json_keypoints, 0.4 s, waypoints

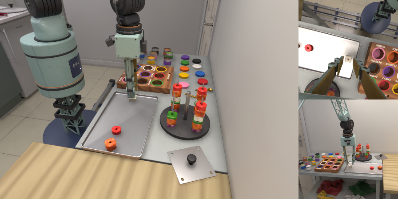R 581 -328 924, 0 0 -100, -8 100 0, 42. Camera 768 -981 1365, -14 79 -59, 98 18 1
{"arm": {"points": [580.3, -328.3, 1044.3, 583.2, -358.9, 924.3, 578.2, -297.4, 924.3]}}

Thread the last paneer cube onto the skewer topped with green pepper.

{"arm": {"points": [580.6, -328.5, 1021.8, 583.4, -359.1, 901.7, 578.4, -297.6, 901.8]}}
